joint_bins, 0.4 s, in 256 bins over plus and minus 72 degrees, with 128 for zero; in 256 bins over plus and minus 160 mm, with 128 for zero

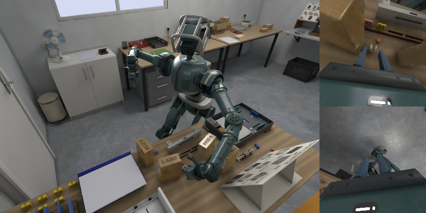R joints 120 83 -102 135 -75 100 -78, 295 -313 967, 0 0 -100, -76 -65 0, 26. L joints 77 56 -90 48 132 -94 66, 490 404 831, -14 -67 -73, -98 20 0, 34. Torso joints 317. Base. Camera 958 720 1673, -53 -59 -61, -73 68 -2

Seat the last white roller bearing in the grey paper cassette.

128 128 128 128 128 128 128 60 125 129 129 134 128 134 130 79 128 128 128 128
